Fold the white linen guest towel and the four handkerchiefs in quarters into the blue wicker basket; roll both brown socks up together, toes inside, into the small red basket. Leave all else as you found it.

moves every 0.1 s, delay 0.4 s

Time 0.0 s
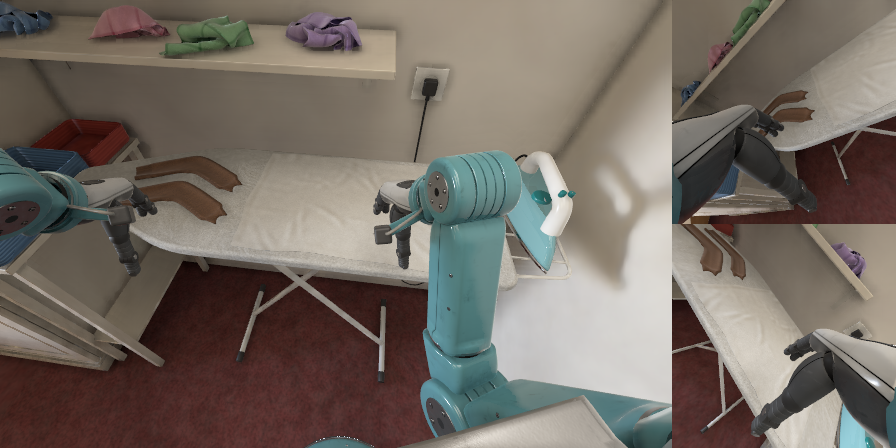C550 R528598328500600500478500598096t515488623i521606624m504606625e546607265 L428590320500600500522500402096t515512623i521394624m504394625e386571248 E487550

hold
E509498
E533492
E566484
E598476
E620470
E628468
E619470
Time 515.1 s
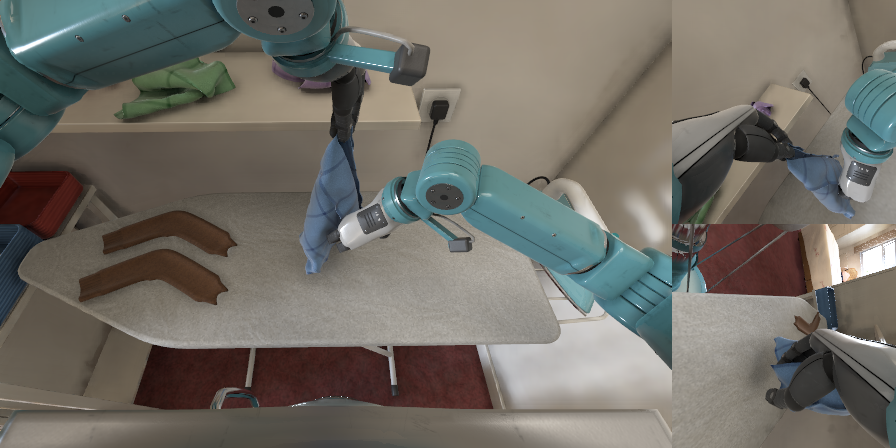C555 R515612323500588548407518468033t515523624i521571625m504571625e598581281 L506558326500600500474500403000t518449623i521435625m504446625e430532305 E500554

hold
R499500500t500505500i500496500m500495500
R498500499
R497501499t500505500i500496500m500495500
Rt500504500i500496500m500495500
R498500499t500504500i500496500m500495500
R498500499t500504500i500496500m500495500
R497501499t500504500i500496500m500495500
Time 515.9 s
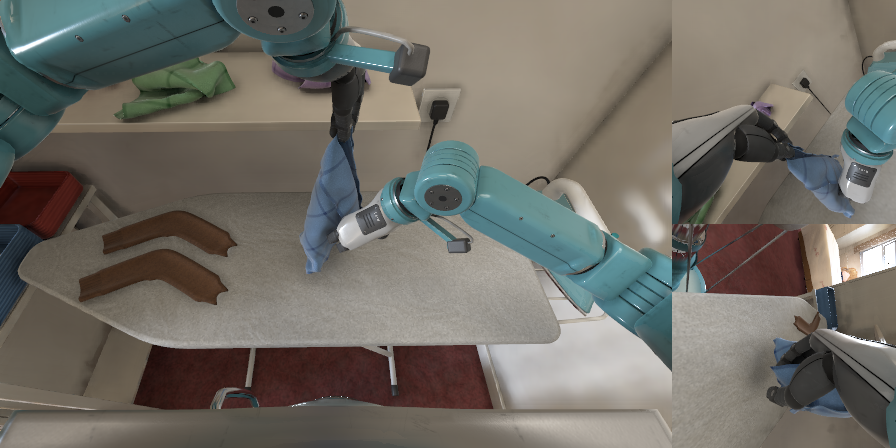C555 R514612323500588548407518468025t515527624i521567625m504567625e598581281 L506558326500600500474500403000t518449623i521435625m504446625e430532305 E500554

Rt500504500i500496500m500495500
R498500500t500504500i500495500m500495500
R498500499t500504500i500495500m500495500
R498500499t500504500i500495500m500495500
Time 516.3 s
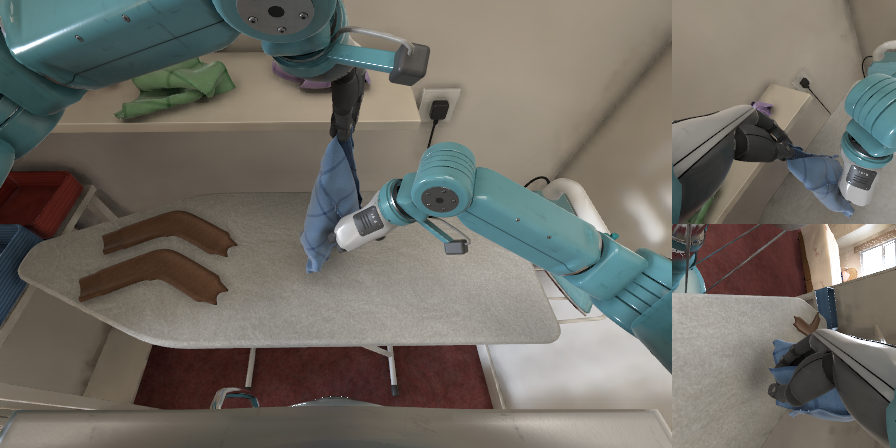C555 R513612323500588548407518468016t515531624i521563625m504561625e597581281 L506558326500600500474500403000t518449623i521435625m504446625e430532305 E500554

R498501499t500504500i500495500m500494500
Rt500504500i500495500m500494500
R499500500t500505500i500495500m500494500
Ri500494499
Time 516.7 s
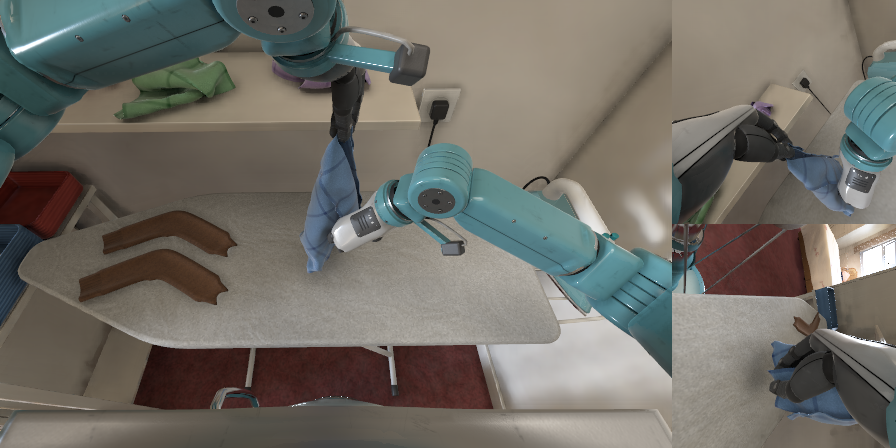C555 R512612322500588548407518468005t515536624i521557625m504555626e596582281 L506558326500600500474500403000t518449623i521435625m504446625e430532305 E500554

Rt500508500i499493499m500496499
Rt501511497i499493498m500495498
Rt502523491i498485494m501491495
Rt504535483i497477489m501487492
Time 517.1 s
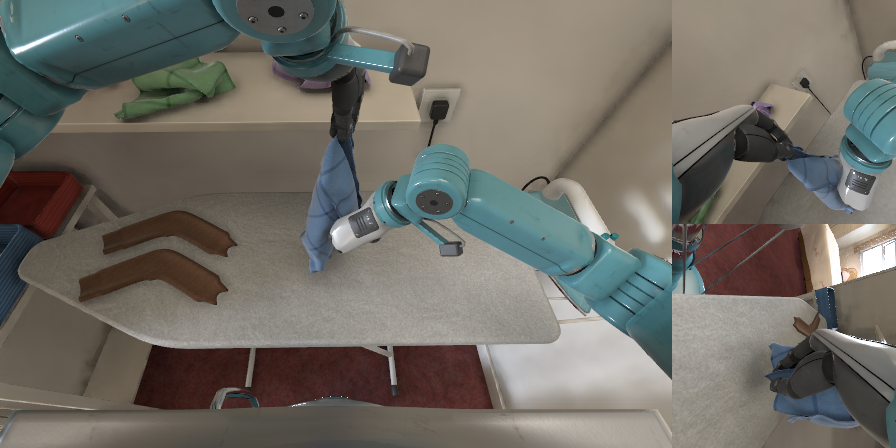C555 R512612322500588548407518468000t515537625i522553626m504550627e596582281 L506558326500600500474500403000t518449623i521435625m504446625e430532305 E500554

Rt504538482i497477489m501486492
hold
Rt504535483
hold
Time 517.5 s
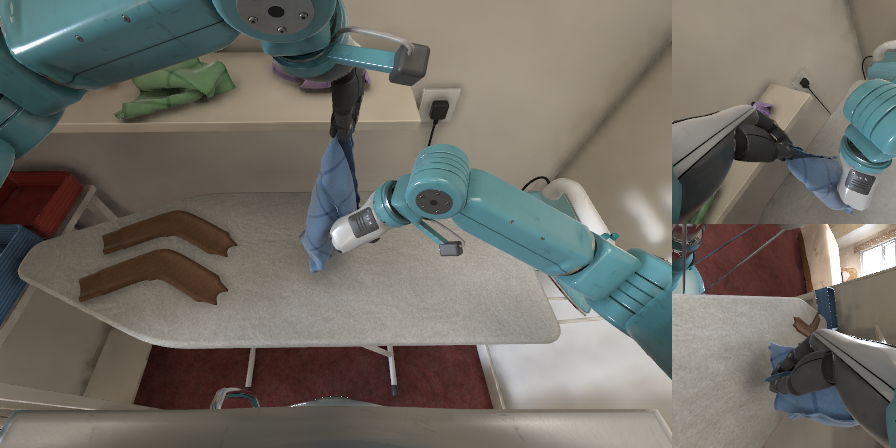C555 R512612322500588548407518468000t515537626i522552626m504550627e595582281 L506558326500600500474500403000t518449623i521435625m504446625e430532305 E500554

hold
hold
R503500499499500499500 L500501500500503500500
R506499497498499499500 L499502499500506500500
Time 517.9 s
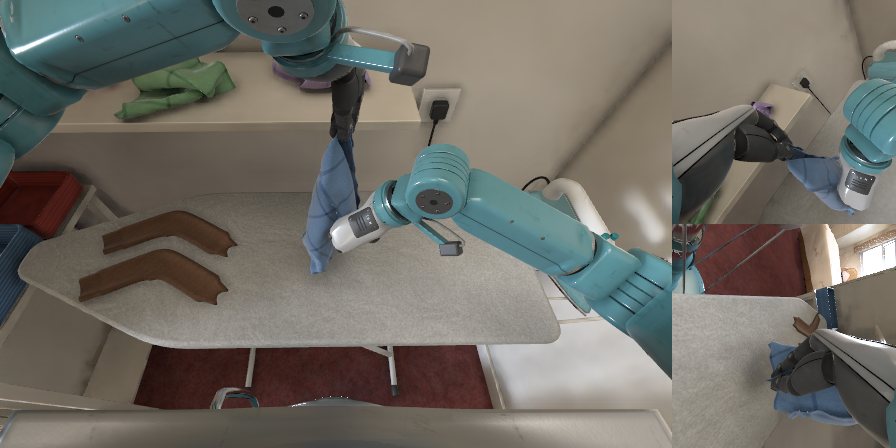C555 R512612322500588548407518468000t514539625i521550625m505549627e596582281 L506558326500600500474500403000t518449623i521435625m504446625e430532305 E500554

R509497495497498499500 L497503498500509500500
R512496494497498499500 L496504497500512500500
R515493494496498499500 L495505497500515500500
R516491493495497499500 L495506496500517500500
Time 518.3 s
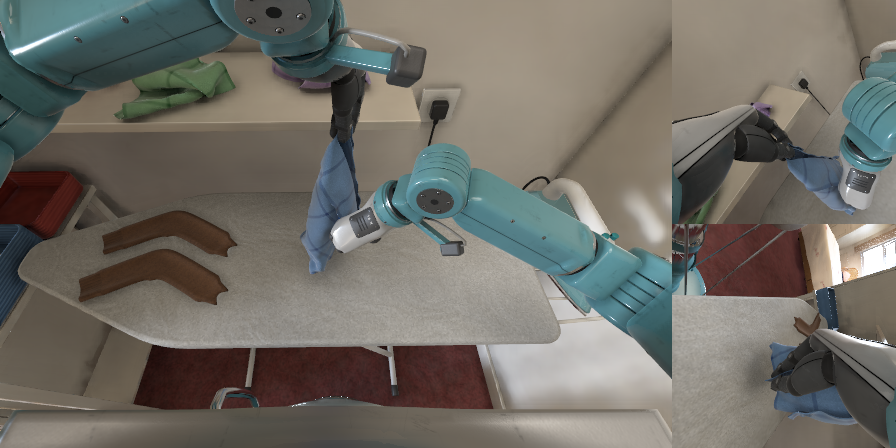C555 R512612322501588547407518468000t514539625i521550625m505549627e596582282 L506558326500600500471500404000t518449623i521435625m504446625e429533305 E500554

R516490492495497499500 L494507496500518500500
R516489492495497498500 L493509496499518500500
R516488492494496498500 L493509496499518500500
R515486492494496499500 L493509496500517500500
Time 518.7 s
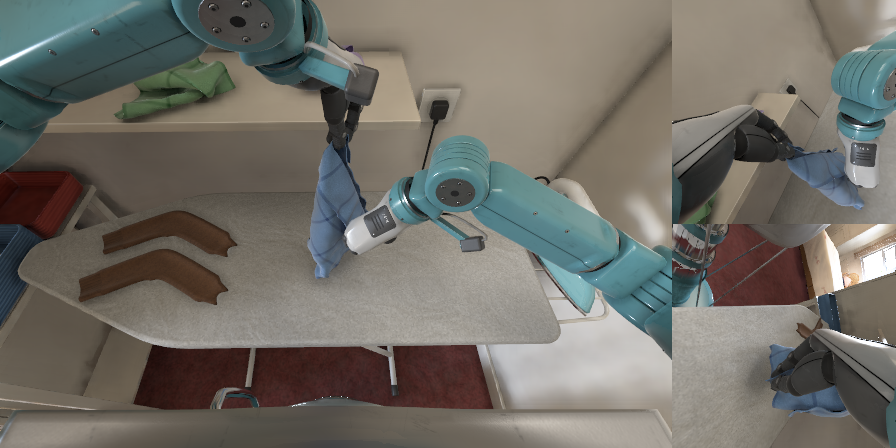C555 R518610319501591542409518464000t514539625i521550625m505549627e600580281 L504560325500600501453500412000t518449624i521435625m504446625e424535304 E500554

R516484492493496499500 L492509495500517499500
R517482492492495498500 L490510494500517500500
R517478492492495498500 L488512494500516500500
R517476492492495499500 L488513495500516500500
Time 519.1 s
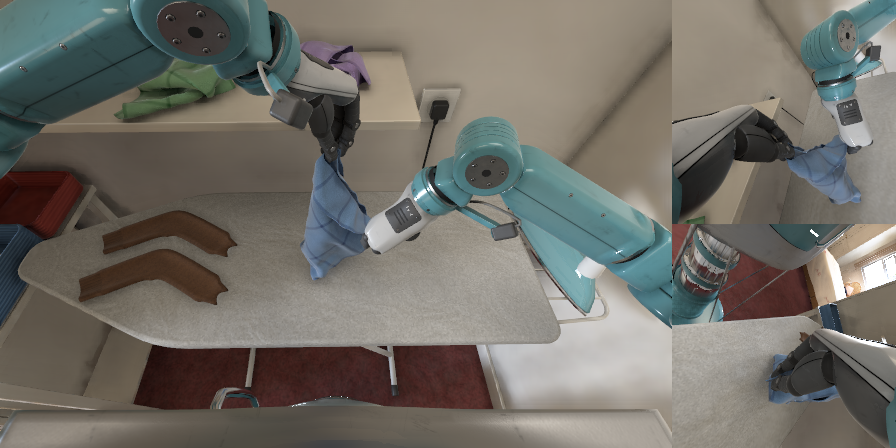C555 R525605315500594535411516457000t514539625i521549625m505549627e605576280 L501564323500600500431500428000t518449624i521435625m504446625e417540301 E500554

R516474492492495499500 L488513495499516500500
R514474493492495498500 L489513495499516500500
R510473495492494498500 L492513495500516500500
R506473496492494499500 L494512495500516500500e494504495
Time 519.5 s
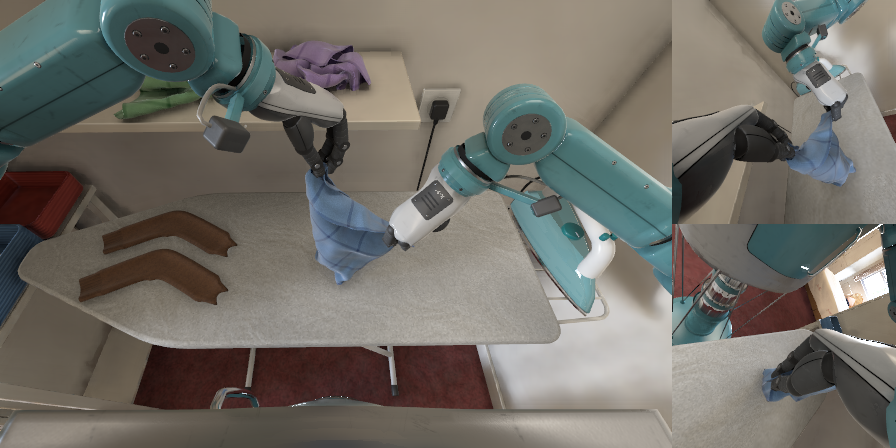C555 R531598311500597526414513450000t514539625i521549625m505549627e608571281 L497568321500600501417500445000t518449624i521435625m504447625e409545298 E500554

R503473497493495499500 L497511496500514500500
R501473498495496499500 L499511497500512500500
R498473499496496499500e494483512 L500511497499512500500
R497473499497496500500e496478512 L501510497500512501500
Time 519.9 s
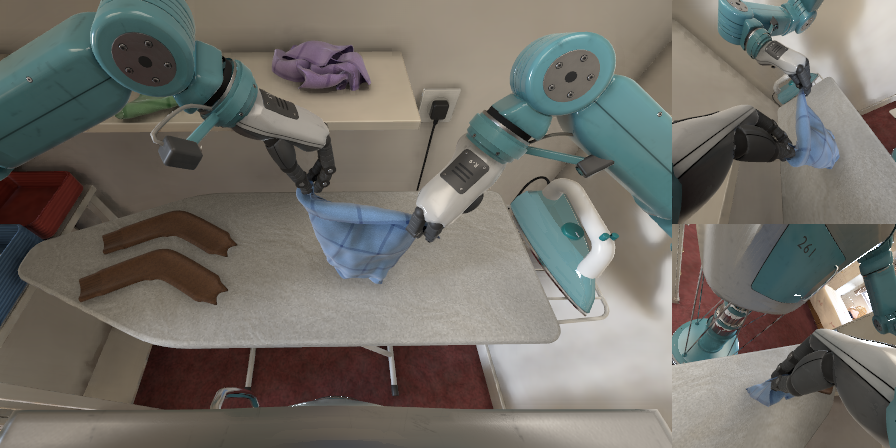C555 R538585308500599513420508441000t514539625i521549625m505549627e610565284 L493574318500600500405500470000t518449623i521435625m504447624e404549294 E500554

R496473499497496500500e494477512 L501510497500511501500
R494472499497497500500e494475511 L501510497500511500500
R493474500497497500500e492477511 L501508498500510500500
R493478500497497500500e490484510 L502508498500509500500
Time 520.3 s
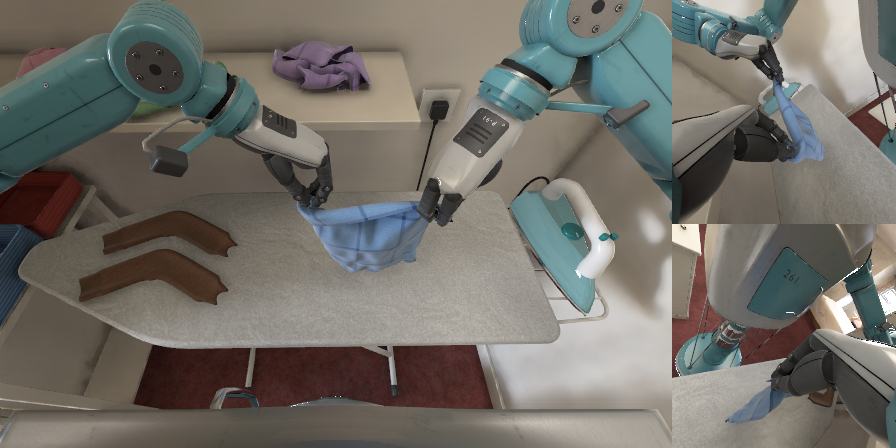C555 R538573306500600506424504436000t514539625i521549625m505549627e606559289 L492579317500600500401500488000t519449623i521435625m504448624e404551293 E500554

R494483500498498500500e491487508 L502506499500506500500
R495487500499499500500e494489505 L500504499500504500500
R497493500499499500500e498493502 L499503499
R500497500 L499502500500501501500
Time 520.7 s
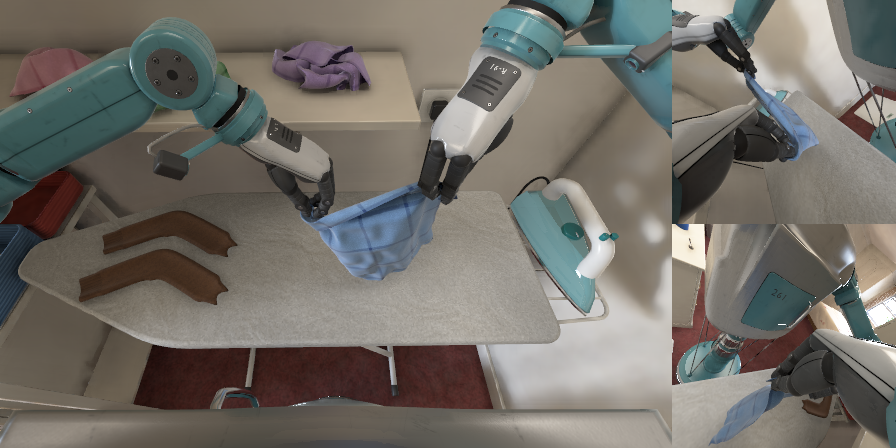C555 R535561306500600502427501432000t514539625i521549625m505549627e604548294 L493583316500600500400500504000t519448623i521435625m504449624e405553293 E500554

hold
hold
hold
hold
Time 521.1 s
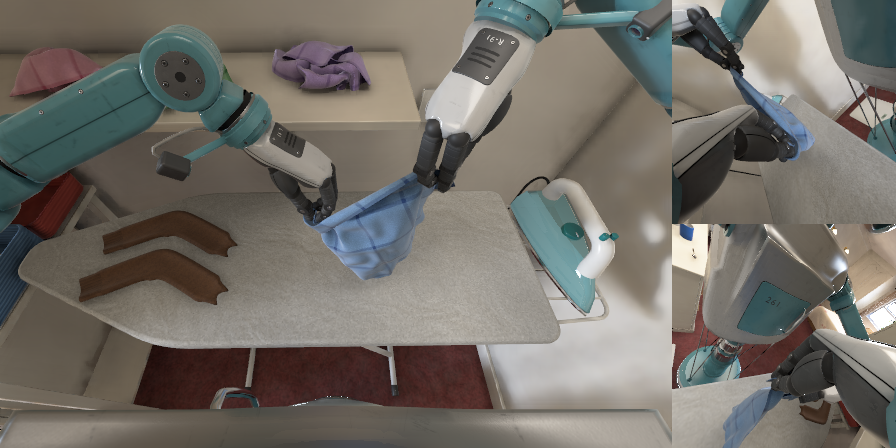C555 R533557306501600500429500430000t514539625i521549625m505549627e601544297 L494584315501600500400501510000t519448623i520434625m504449624e406555294 E500554

hold
hold
hold
hold
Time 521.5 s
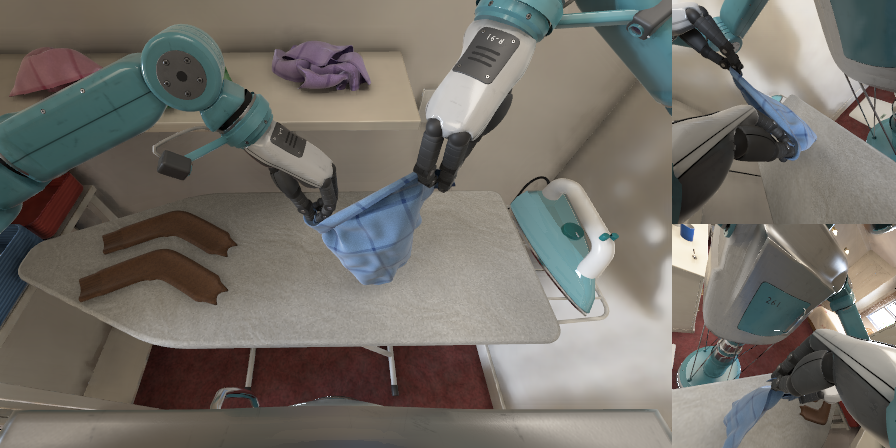C555 R533557306501600500429500430000t514540625i521549625m505549627e601544297 L494584315501600500401501510000t519448623i520434625m504449624e407555294 E500554

hold
hold
hold
hold
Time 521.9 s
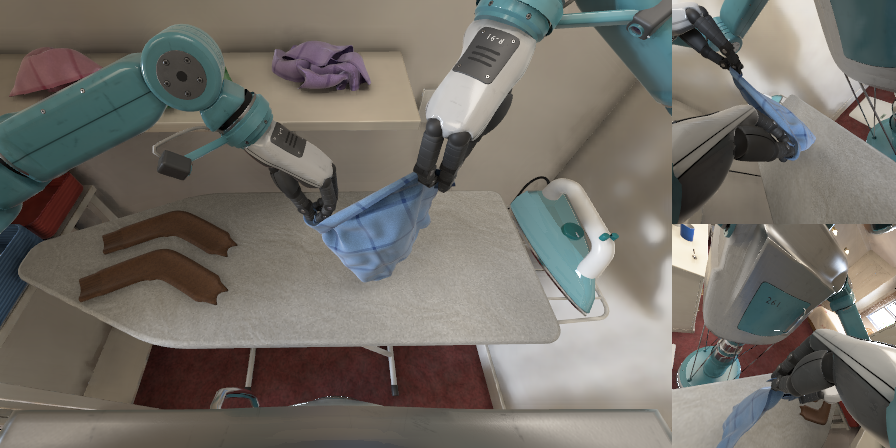C555 R533557306501600500429500430000t514540625i521549625m505549627e601544297 L494584315501600500401501510000t519448623i520434625m504449624e407555294 E500554

hold
hold
hold
hold
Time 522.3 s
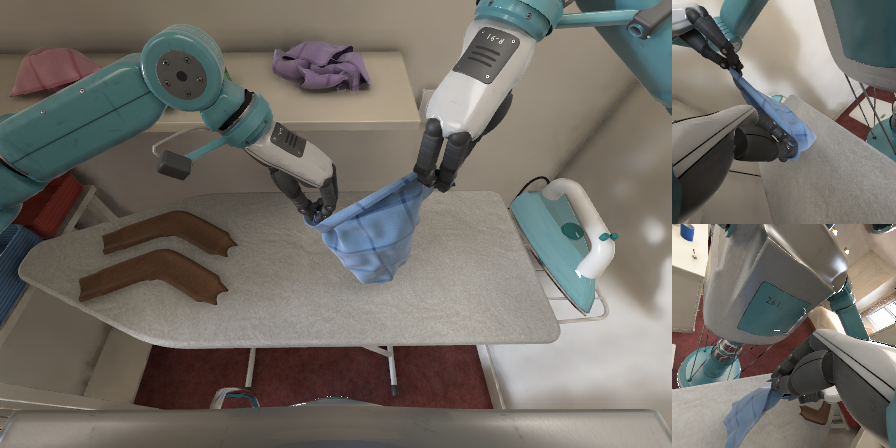C555 R533557306501600500429500430000t514540625i521549625m505549627e601544297 L494584315501600500401501510000t519448623i520434625m504449624e407555294 E500554

hold
hold
hold
hold
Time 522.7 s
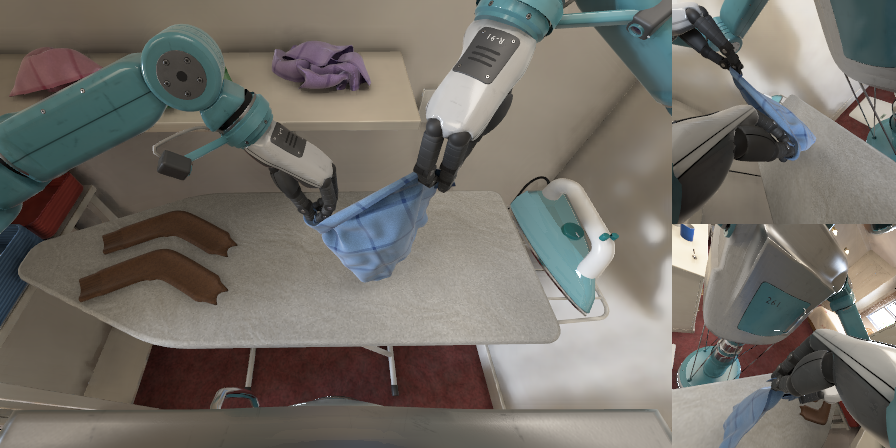C555 R533557306501600500429500430000t514540625i521549625m505549627e601544297 L494584315501600500401501510000t519448623i520434625m504449624e407555294 E500554

L500502500500497501500
L501503500500494501500
L502503499500490501500
L504503499500486501500
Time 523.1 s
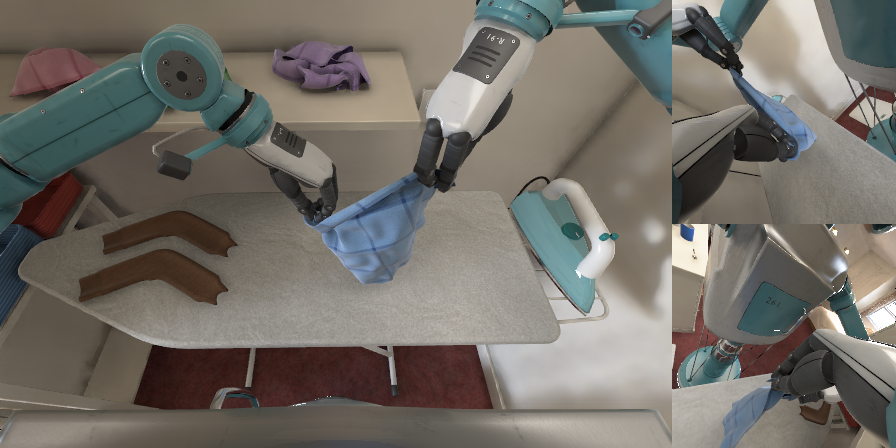C555 R533557306501600500429500430000t514540625i521549625m505549627e601544297 L494584315501600500401501510000t519448623i520434625m504449624e407555294 E500554

L505504499501483501500
L506504498501481500500
L507504498500480500500
R500500500 L507504499500481500500
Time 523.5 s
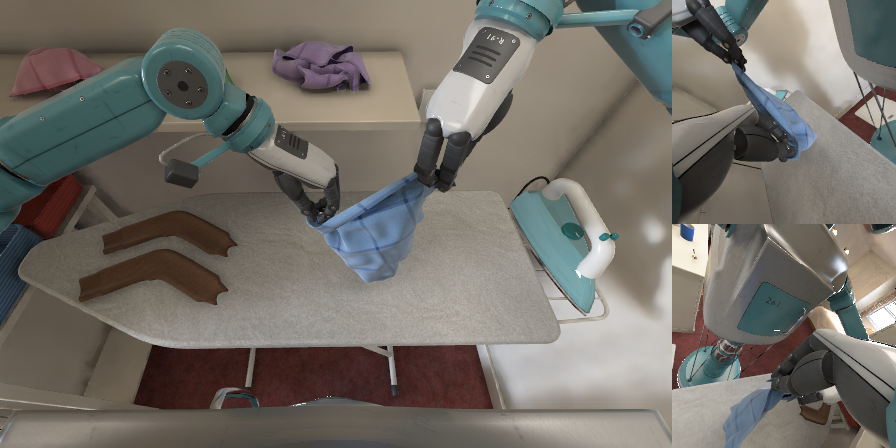C555 R533557306501600500429500430000t514539625i521549625m505549627e601544297 L495584315500600499400500499000t519448623i520434625m504449624e406555294 E500554

L507503499500483500500
L506502499500485500500
L505502499500488500500
L503501499501492500500
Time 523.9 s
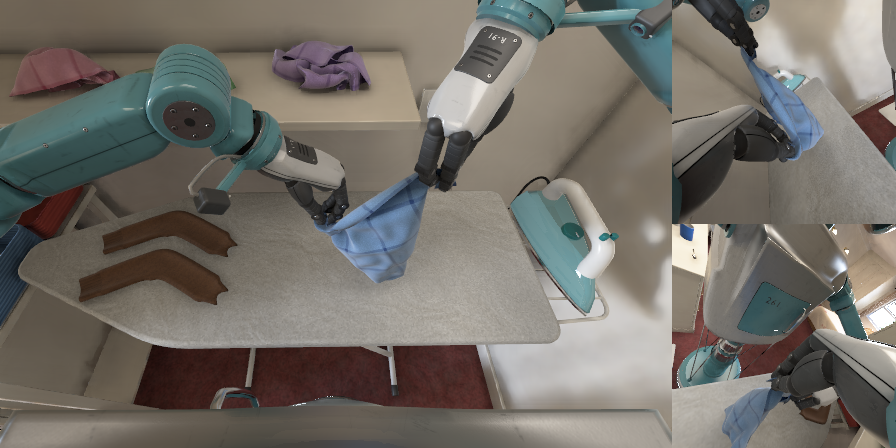C555 R533557306501600500429500430000t514539625i521549625m505549627e601544297 L497586314500600500403500475000t519448623i520435625m504449624e406555293 E500554

hold
L501500499500499500500
hold
L500500500
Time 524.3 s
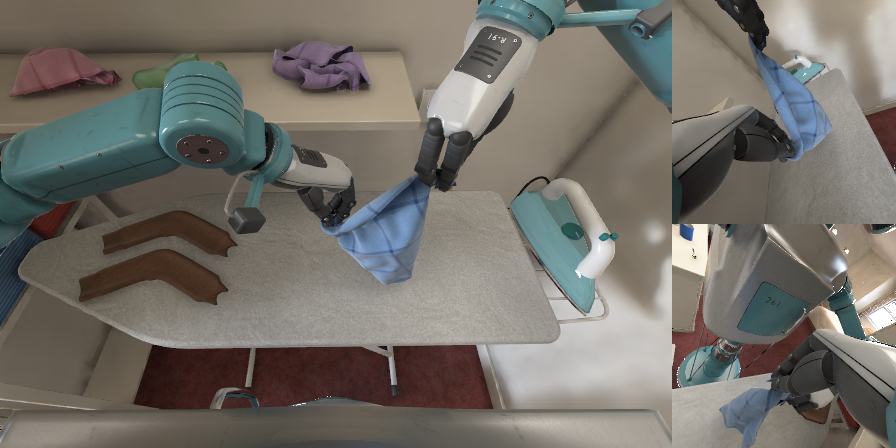C555 R533557306500600500429500430000t514539625i521549625m505549627e601544297 L500587314500600500412500452000t519448623i520435625m504449624e409557294 E500554

hold
Lt500475487m500506497
L500500500500497500500t498490494i500512496m500499499
L501500500500495500500t497514500i500501499m500487501
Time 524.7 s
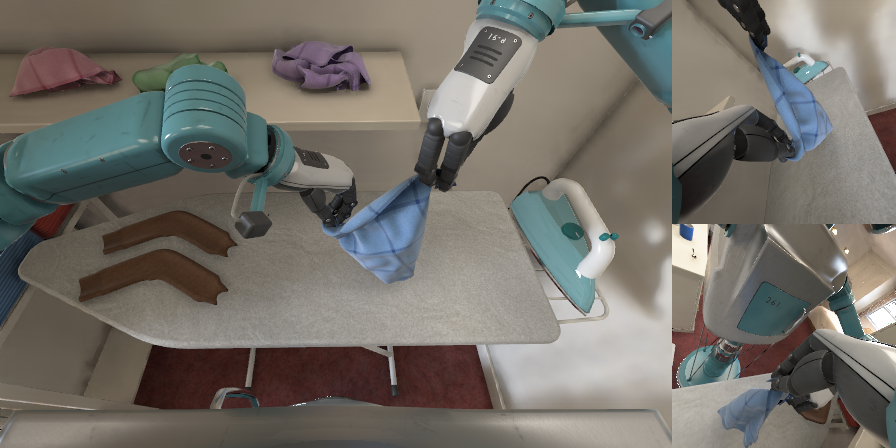C555 R533557306500600500429500430000t514539625i521549625m505549627e601544297 L500587314500600500413500450000t519448623i520435625m504449624e409557295 E500554

L501500500500495500500t496525501i501496500m500484501
L501500500500494500500t496524501i500494501m500481502
L501500500500494500500t497521500m500489501
L501500500500495500500t499510501i500498501m500495501
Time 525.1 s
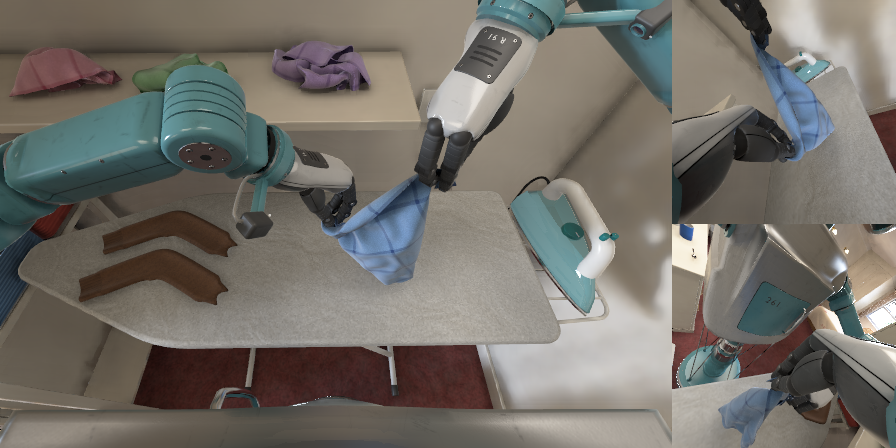C555 R533557306500600500429500430000t514539625i521549625m505549627e601544297 L500587314500600500414500449000t519448623i521434625m504449624e409557295 E500554

L501500500500495500500t500504500m500500501
L501500500500495500500m500501500
hold
L500500500500499500500
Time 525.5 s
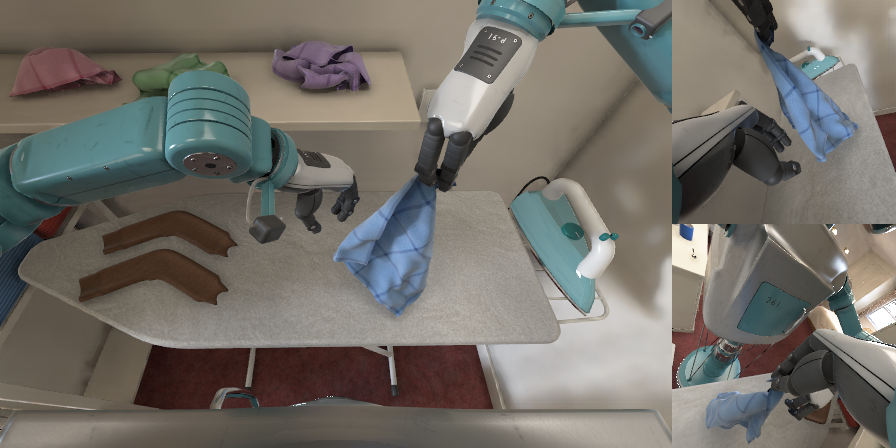C555 R533557306500600500429500430000t514539625i521549625m505549627e601544297 L501587314500600500419500441030t515475624i521430625m504429625e411557295 E500554

hold
hold
hold
L499495500
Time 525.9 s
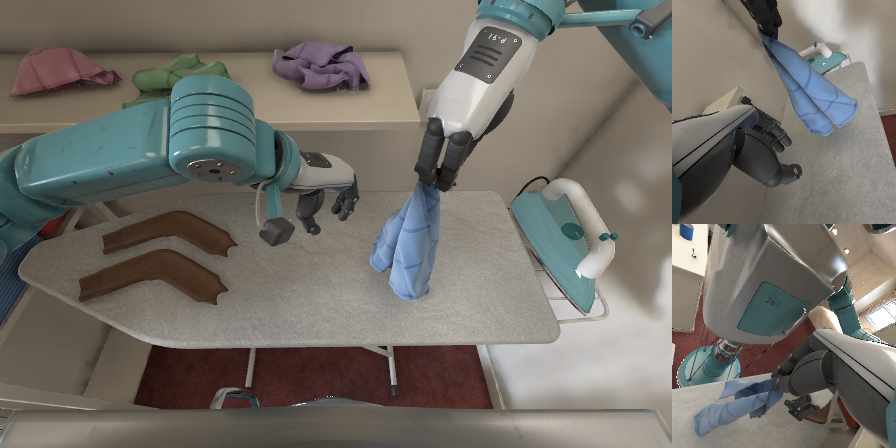C555 R533557306500600500429500430000t514539625i521549625m505549627e601544297 L501587314500600500423500437031t515476624i521430626m504430625e412558296 E500554

L497489501
L494485501
L491485500
L486492499503504500500
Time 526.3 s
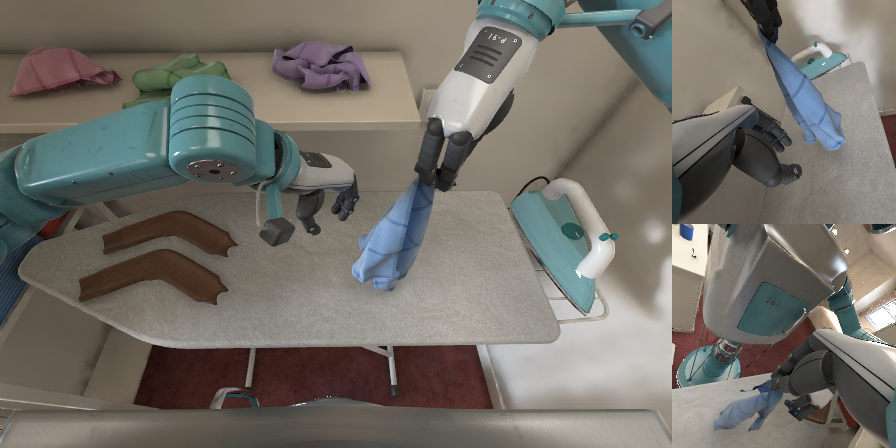C555 R533557306500600500429500430000t514539625i521549625m505549627e601544297 L501587314500600500423500437031t515476624i521430626m504430625e412558296 E500554

L480502496506508501500
L475509493508511501500
L473513491509511501500e466501475
L475516489508511501500
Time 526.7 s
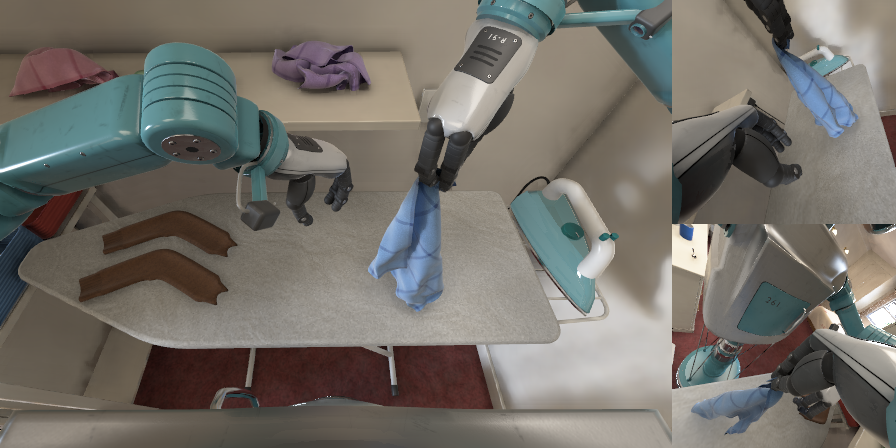C555 R533557306500600500429500430000t514539625i521549625m505549627e601544297 L498581314500600501422500437031t515476624i521430626m504430625e410555296 E500554

L481517489508511501500
L490518489508511502500
L496519490507511503500
L499521491506511503500
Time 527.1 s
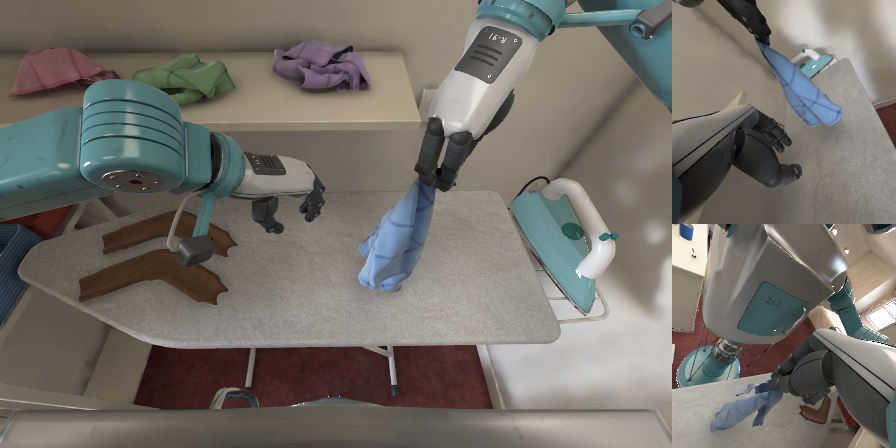C555 R533557306500600500429500430000t514539625i521549625m505549627e601544297 L489584312500599512414506449031t515476624i521430626m504430625e398555287 E500554

L500522492506511503500
L500522492506510503500
L500520493505509503500
L500516495504507502500
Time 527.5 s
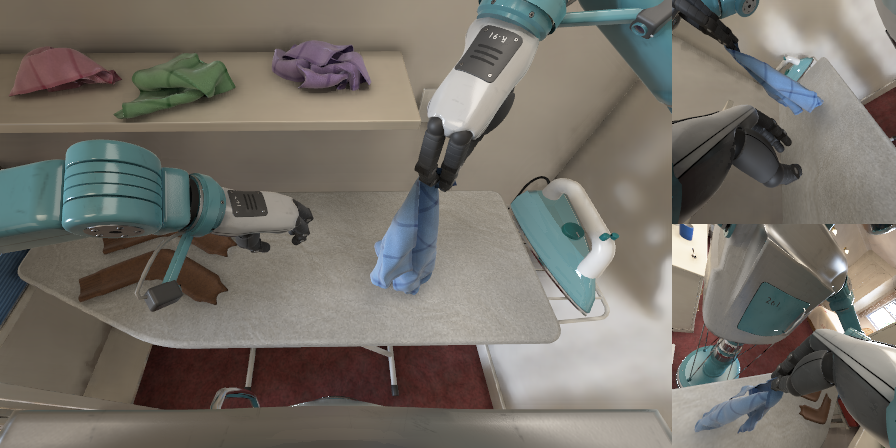C555 R533557306500600500429500430000t514539625i521549625m505549627e601544297 L483593307500597524406508467031t515476624i521430626m504430625e390557279 E500554

L500512497503505501500
L500506498
hold
hold
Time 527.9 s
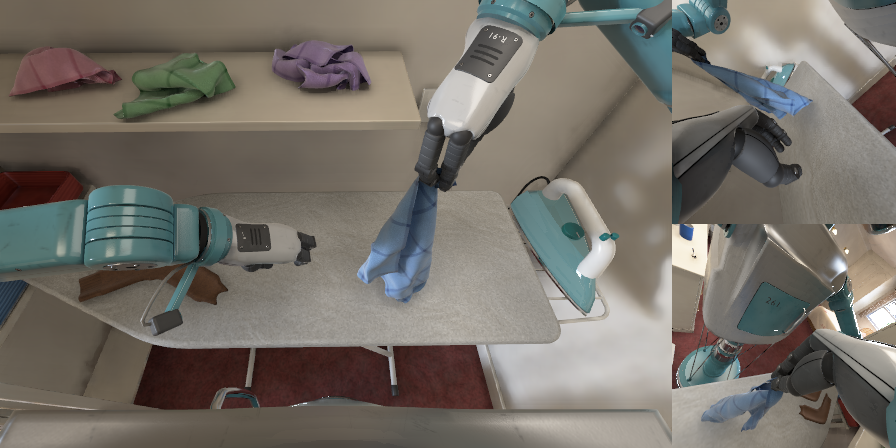C555 R533557306500600500429500430000t514539625i521549625m505549627e601544297 L483602304500595532402506482031t515476624i521430626m504430625e388561275 E500554

L500500500
hold
hold
hold
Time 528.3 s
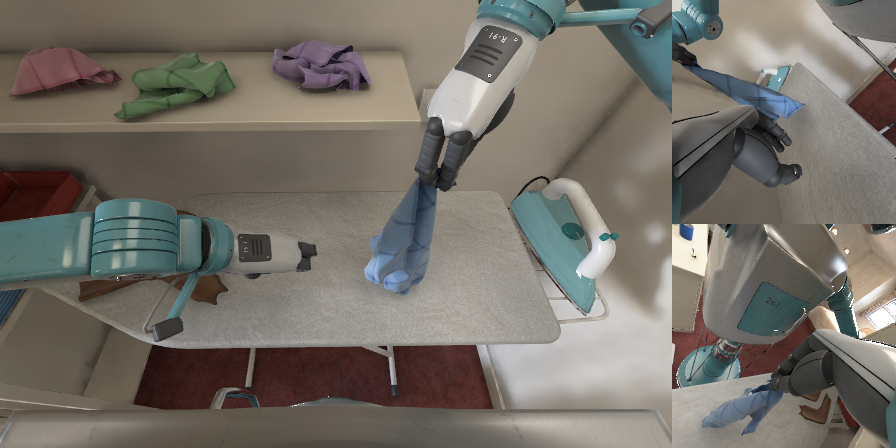C555 R533557306500600500429500430000t514539625i521549625m505549627e601544297 L483604304500594534401506485031t515476624i521430626m504430625e388562274 E500554

hold
hold
hold
hold
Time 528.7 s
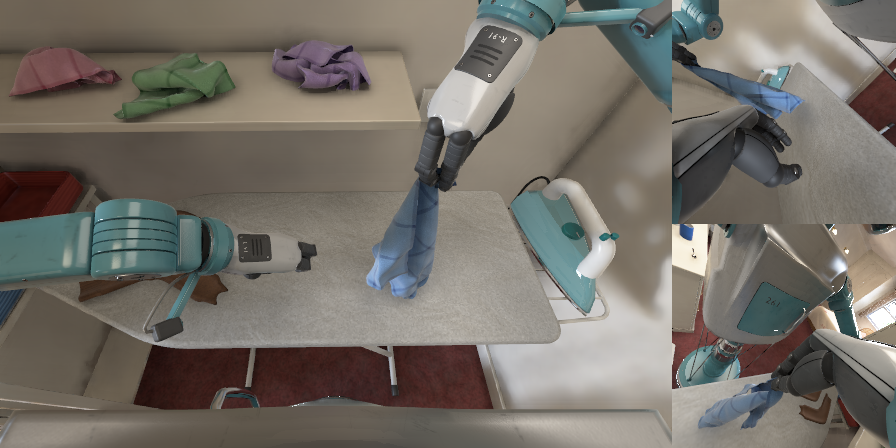C555 R533557306500600500429500430000t514539625i521549625m505549627e601544297 L483604304500594534401506485031t515476624i521430626m504430625e388562274 E500554

hold
hold
hold
hold
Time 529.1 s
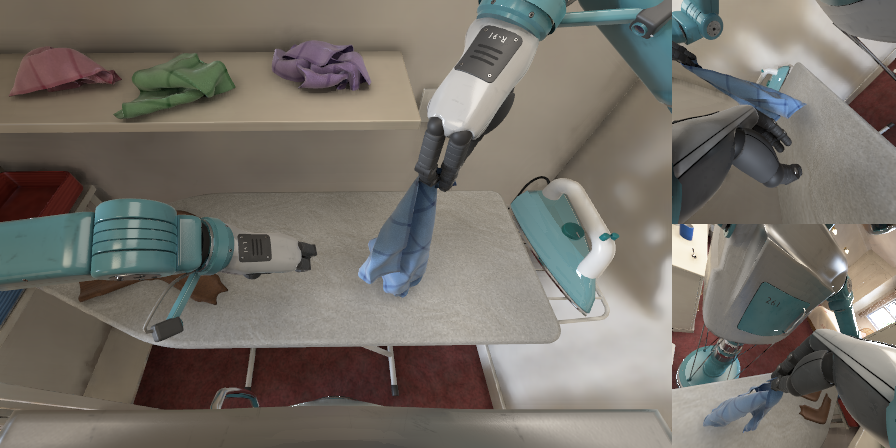C555 R533557306500600500429500430000t514539625i521549625m505549627e601544297 L483604304500594534401506485031t515476624i521430626m504430625e388562274 E500554

hold
hold
hold
hold
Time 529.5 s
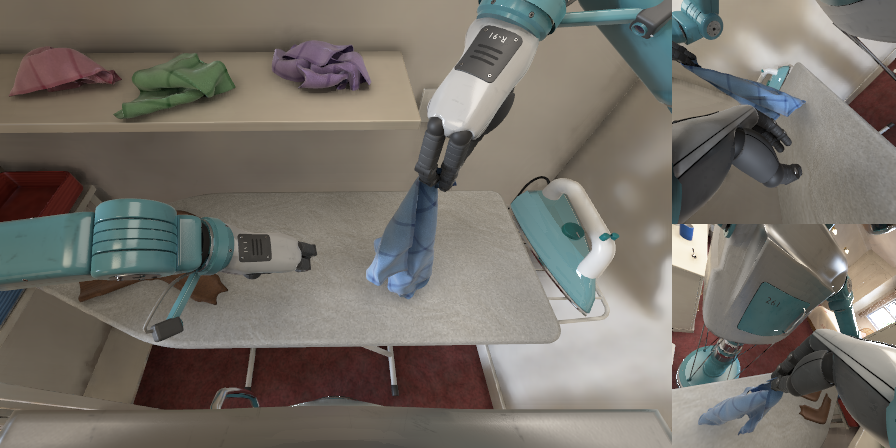C555 R533557306500600500429500430000t514539625i521549625m505549627e601544297 L483604304500594534401506485031t515476624i521430626m504430625e388562274 E500554

hold
hold
hold
hold
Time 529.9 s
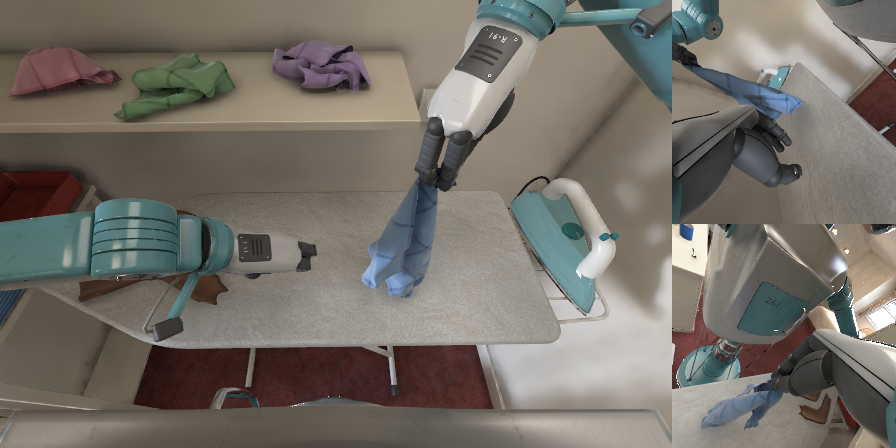C555 R533557306500600500429500430000t514539625i521549625m505549627e601544297 L483604304500594534401506485031t515476624i521430626m504430625e388562274 E500554

R499500501500502500500
R498500502500505500500 L500501500501501500500
R497499503500508500500 L500501500501502501500
R495499504500510500500 L500501499
